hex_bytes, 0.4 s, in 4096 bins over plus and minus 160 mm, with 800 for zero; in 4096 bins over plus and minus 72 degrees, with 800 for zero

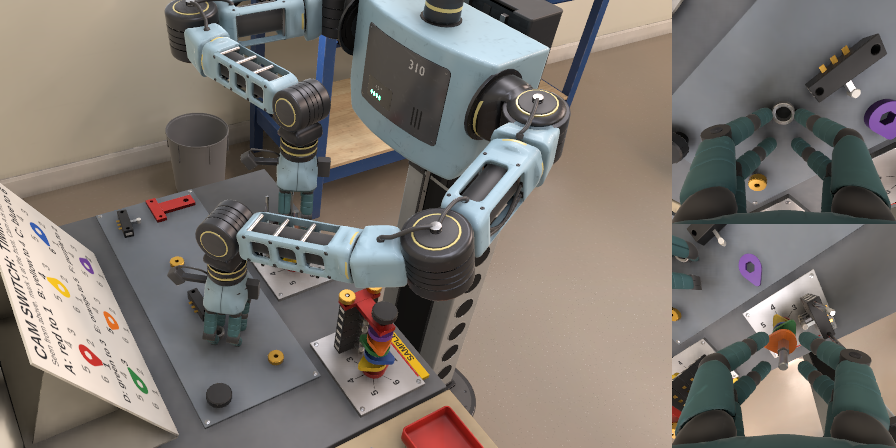R -5 755 885, 0 100 0, -4 0 100, 30, tips 19 -23 131, 19 23 131, -19 24 131, -19 -23 131. L -99 867 716, 0 100 0, 12 0 99, 21, tips 18 18 131, 19 -19 131, -19 -16 131, -19 16 130. Camera 887, 6 65 75, 100 -9 0

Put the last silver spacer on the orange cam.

B538FD70C807800667B888008008008008008008008008008008008007F181A77D800800800F158007F27F980080080080080E8018007F2801
